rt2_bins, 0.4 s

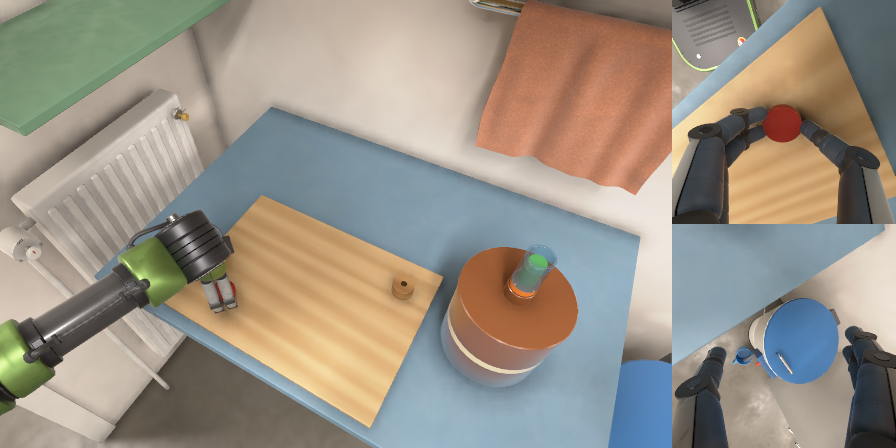R 666 -324 97, 42 25 -87, 91 -13 40, 126, tips 0 -75 146, 12 74 147, -12 74 147. L 371 314 27, 0 0 -100, 35 94 -1, 35, tips 0 26 145, 12 -26 146, -12 -26 146. Camera 294 -114 696, 38 48 -79, 77 -64 -2

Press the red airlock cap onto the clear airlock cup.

0 128 128 128 128 128 128 0 128 128 128 128 128 128 128 128 128 156 96 181 128 128 119 214 128 128 128 128 128 128 128 128 128
